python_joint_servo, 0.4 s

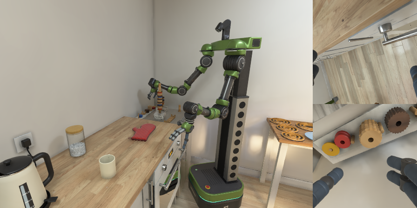R joints 24 31 79 -48 -108 -66, 584 -565 1026, 22 -33 -92, 83 56 0, 61, tips 0 -40 145, 12 39 147, -12 39 146. L joints 26 14 99 0 -110 0, 583 464 982, 61 29 -74, -66 -32 -68, 126, tips 0 75 145, 12 -74 147, -12 -74 147. Torso joints 713. Base. Camera 894 1369 1513, -18 -94 -28, -98 19 -1
right.servo_j([0.425, 0.538, 1.377, -0.838, -1.885, -1.151])
right.gripper.move(0.061)
right.move_thumb(0.000, -0.040, 0.145)
right.move_index(0.012, 0.039, 0.147)
right.move_middle(-0.012, 0.039, 0.146)
left.servo_j([0.455, 0.240, 1.723, 0.004, -1.916, -0.003])
left.gripper.move(0.126)
left.move_thumb(0.000, 0.075, 0.145)
left.move_index(0.012, -0.074, 0.147)
left.move_middle(-0.012, -0.074, 0.147)
torso.move(0.713)
base.move(0.000, 0.000, 0.000)

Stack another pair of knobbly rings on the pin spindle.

right.servo_j([0.405, 0.703, 0.866, -0.748, -1.869, -0.652])
right.gripper.move(0.062)
right.move_index(0.012, 0.039, 0.146)
left.servo_j([0.455, 0.240, 1.724, 0.004, -1.916, -0.003])
